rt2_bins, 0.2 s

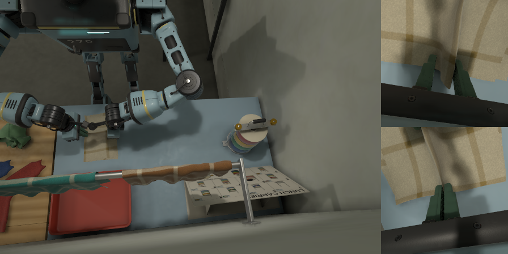R 441 -78 54, -1 25 -97, 100 2 0, 2. L 436 35 31, 0 -24 -97, -100 -3 0, 28. Base. Camera 832 252 1106, -35 13 -93, 9 99 10

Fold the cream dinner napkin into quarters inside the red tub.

0 128 128 128 128 128 128 254 128 128 128 128 128 128 149 128 128 128
